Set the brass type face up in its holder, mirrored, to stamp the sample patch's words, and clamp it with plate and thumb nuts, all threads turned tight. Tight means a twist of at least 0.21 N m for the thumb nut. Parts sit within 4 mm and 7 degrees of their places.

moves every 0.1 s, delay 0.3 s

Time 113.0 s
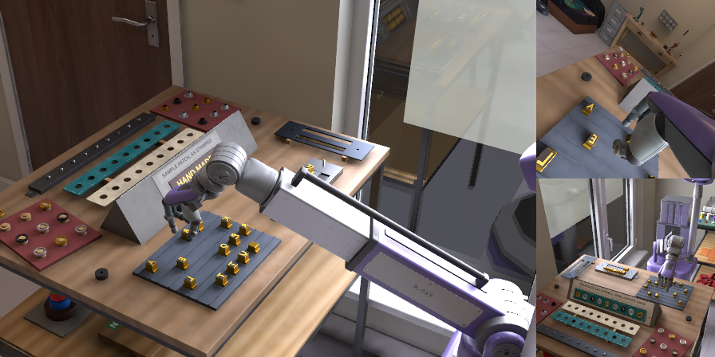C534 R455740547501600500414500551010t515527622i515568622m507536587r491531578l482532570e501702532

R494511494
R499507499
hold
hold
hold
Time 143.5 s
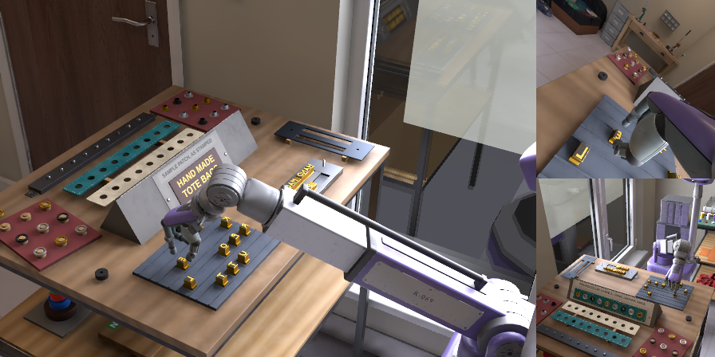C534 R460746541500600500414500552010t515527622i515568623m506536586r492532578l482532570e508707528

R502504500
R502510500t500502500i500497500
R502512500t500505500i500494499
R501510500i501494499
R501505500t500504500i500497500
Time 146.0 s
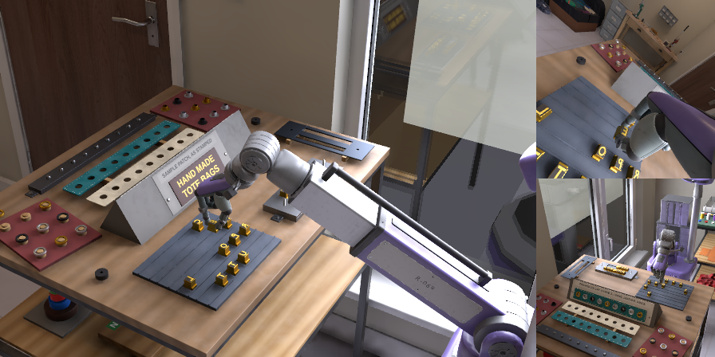C534 R483738563503600498414504551000t515535621i516563622m507532571r492528565l483531557e525701546

R538499541499500497500
R538499540499500497500
R538499540499500497500
R538499540
R538499540499500498500
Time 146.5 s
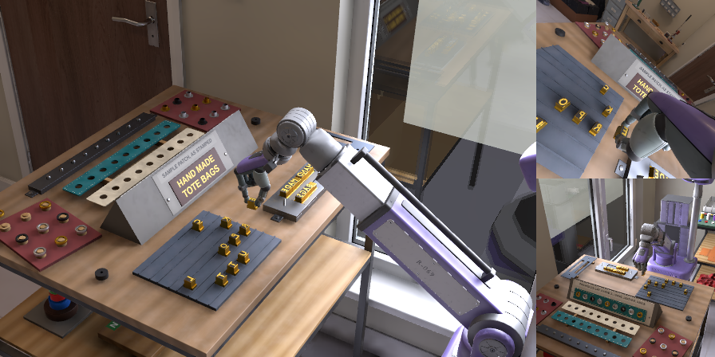C534 R503738585507600495414509551000t515535621i516563622m507533570r492529564l483531557e542701565

R539500541499500497500
R538500541499500497500
R537500540
R535504537
R530508531
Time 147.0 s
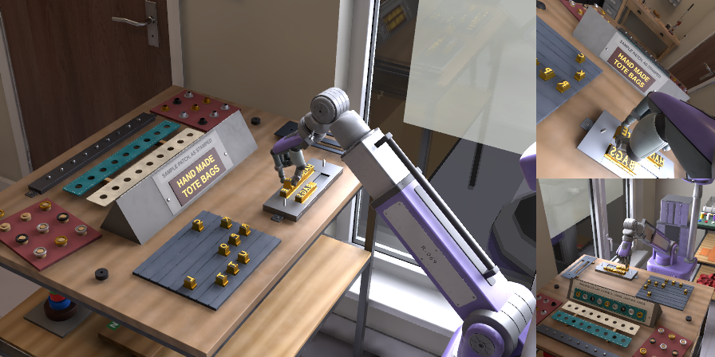C534 R524738606511599492415513551000t515535621i516563622m507533570r492529564l483531557e557700584

R520510521
R510510510
R503507503
hold
R500500499500500499500
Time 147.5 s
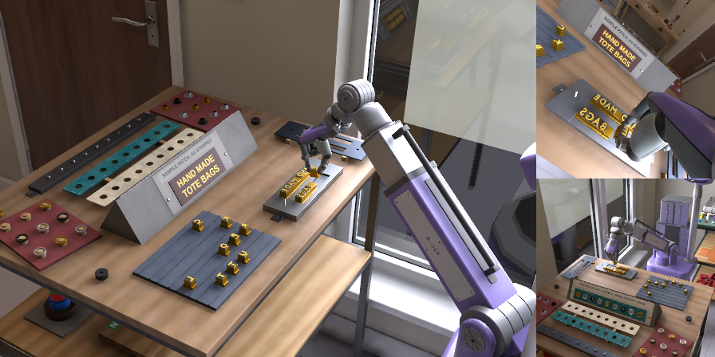C534 R535743618511599492415514551000t515535621i516563622m507533570r492529564l483531557e568704595

hold
Rt503514495
hold
hold
hold
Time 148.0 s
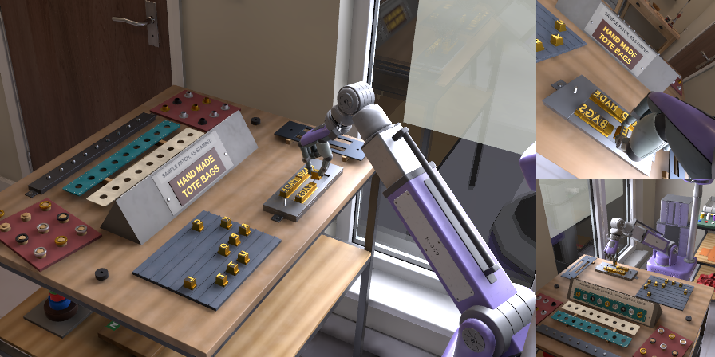C534 R535744617512599492415514551000t515535621i516563622m507533570r492529564l483531557e568705595

hold
R500500500
hold
R500499500
hold
R501501500501500500500
R501504500502500501500
R501506499
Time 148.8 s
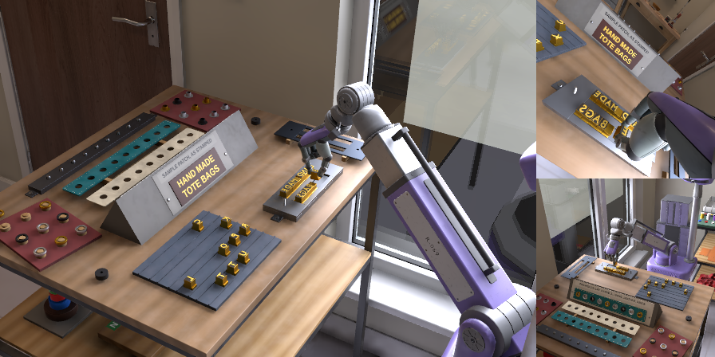C534 R535744617512599492415514551000t516536622i516563622m507533570r492529564l483531557e567705595

R501508500
R500508500
R500507500
R500504499
R499502500
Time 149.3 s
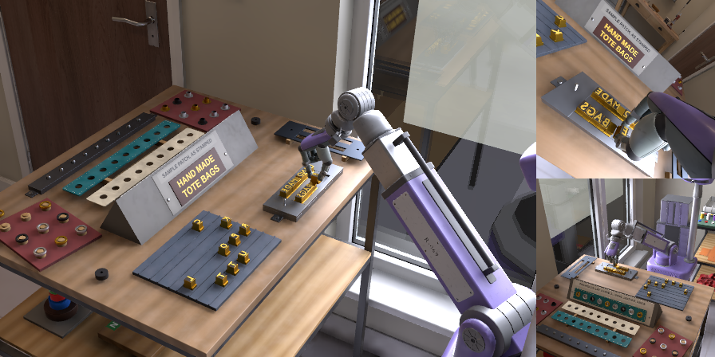C534 R535747617511599494415513551000t516535622i516563622m507533570r492529564l483531557e568708594

R499501500501500502500
R500502499503500505500
R502502498505500508500t501513495
R503503498505500509500
R503503498504500507500
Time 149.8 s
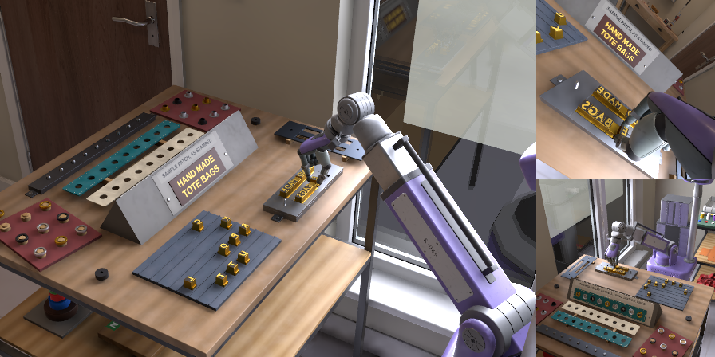C534 R535749617508600496415509551000t516535622i516563622m507533570r492529564l483531557e569711592

hold
hold
hold
Rt501507498i501494499r500500499
R500500500500501500500t500501500i500501500r500500499
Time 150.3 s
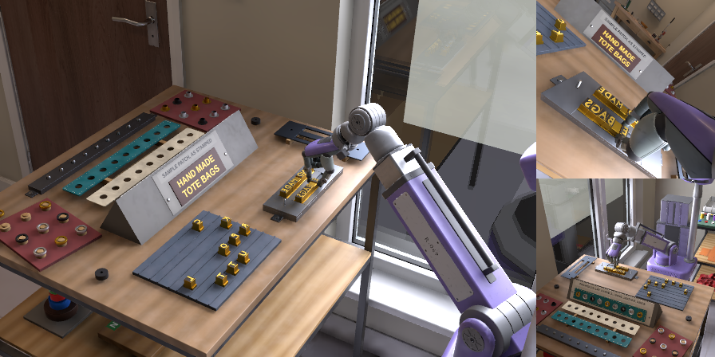C534 R535750617499600502414498551000t516535621i516564622m507533570r493529564l483531557e574714588

Rt500499500r499500500
R501499500r499500500
R500494500t500499500i499500500r500500499
R499488499t500499500i500501500r500500499
R496480493500499500500t500495500i499504501m500500501r500500501l500500501
R492477485t500493500i500503500m500502505r500501505l500500502
R485481474m500501510r499501506l500500509
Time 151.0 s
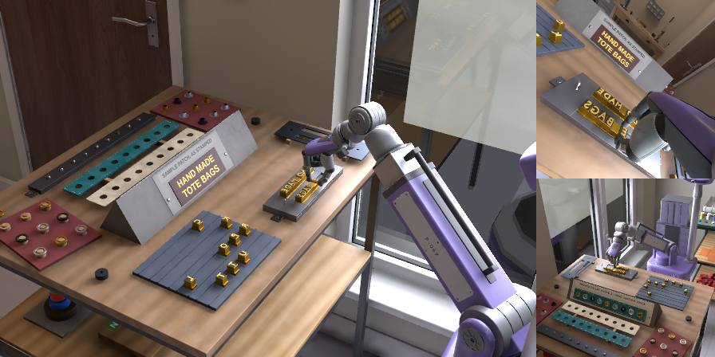C534 R535747616499600502415498552001t515533622i515566623m507533570r492528565l483531557e574712588

R480487465m500502512l500500506
R476494458499500500500r499502508l499501508
R474498454m500501503
R473500453499500500500m500501503r500501503
R473500454r500501502l500501502
